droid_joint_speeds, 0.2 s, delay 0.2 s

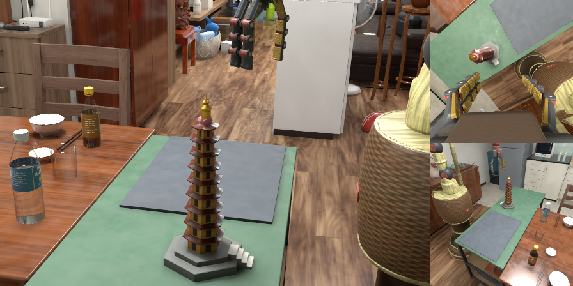R joints -34 -6 23 96 1 64 64, 439 278 423, 2 2 -100, -50 -86 -3, 104. Torso joints 227. Base. Camera 337 1301 649, 17 -92 -37, -98 -19 2

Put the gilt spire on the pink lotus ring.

[0.00, -0.19, 0.02, 0.19, 0.00, -0.02, 0.00, 0.17, 0.000, 0.000, 0.000, 0.00]
